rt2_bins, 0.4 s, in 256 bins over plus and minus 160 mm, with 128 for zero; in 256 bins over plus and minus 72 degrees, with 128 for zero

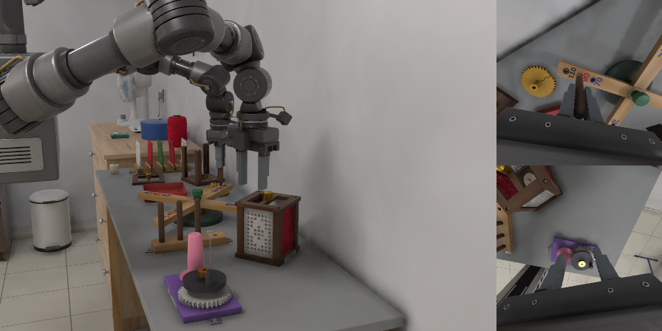R 527 -323 250, 0 0 -100, 46 -89 0, 48. L 636 302 147, 0 0 -100, -61 -79 0, 15. Base. Camera 158 -1359 541, 32 92 -23, 94 -33 0

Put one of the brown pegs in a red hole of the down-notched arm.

0 128 128 128 128 128 128 143 128 128 123 128 128 128 254 128 128 128
